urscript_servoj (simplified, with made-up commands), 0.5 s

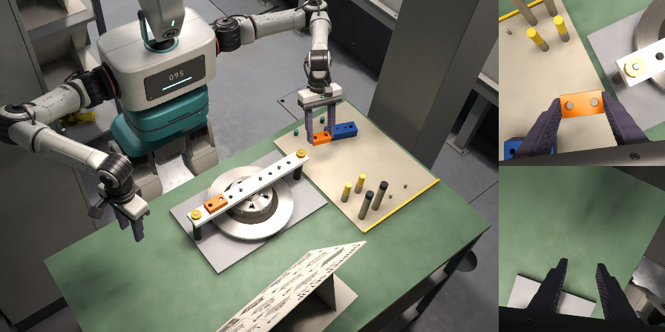R joints 132 50 -124 87 -64 92 104, 484 -331 213, 0 0 -100, -96 -28 0, 45. L joints 99 78 -86 119 -92 82 27, 453 339 143, 34 -8 -94, -25 -97 0, 61. Torso joints 373. Base. Camera 1218 -507 1414, -49 37 -79, 56 83 3
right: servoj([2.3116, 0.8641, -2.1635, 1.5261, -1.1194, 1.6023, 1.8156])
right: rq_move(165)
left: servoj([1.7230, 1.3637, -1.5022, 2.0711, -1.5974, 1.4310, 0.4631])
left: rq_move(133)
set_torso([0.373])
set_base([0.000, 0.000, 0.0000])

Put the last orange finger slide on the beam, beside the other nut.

right: servoj([2.3333, 0.8549, -2.1968, 1.5249, -1.1015, 1.5879, 1.8069])
left: servoj([1.8272, 1.0114, -1.4564, 2.0450, -1.5834, 1.6010, 0.9443])
left: rq_move(152)
set_base([0.000, 0.000, 0.0002])
